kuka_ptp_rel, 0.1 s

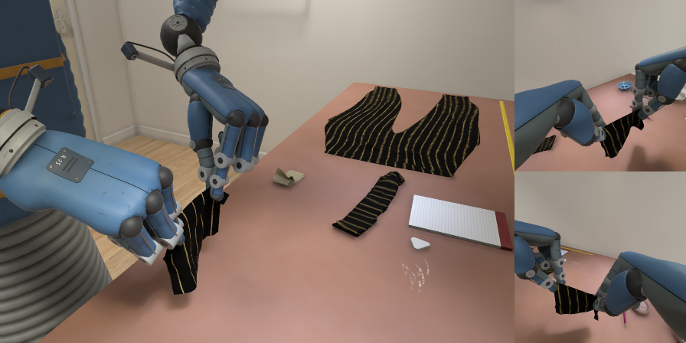R joints 85 49 75 125 -152 -50 106, 621 -65 178, 8 43 -90, 99 6 12, 0, tips 25 60 199, 31 82 200, 11 72 101, -18 69 90. L joints 119 32 37 126 16 41 -42, 619 77 188, 10 -34 -93, -98 12 -15, 0, tips 20 -58 199, 32 -78 199, 11 -72 101, -18 -69 90. Torso joints 298. Camera 952 -403 521, -42 78 -46, 88 47 0

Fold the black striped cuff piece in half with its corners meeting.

R: PTP_REL {A1 -0.25, A2 -0.15, A3 0.14, A4 0.31, A5 -0.67, A6 -1.08, A7 0.83}
L: PTP_REL {A1 -0.41, A2 0.02, A3 0.27, A4 0.12, A5 0.12, A6 0.89, A7 0.74}
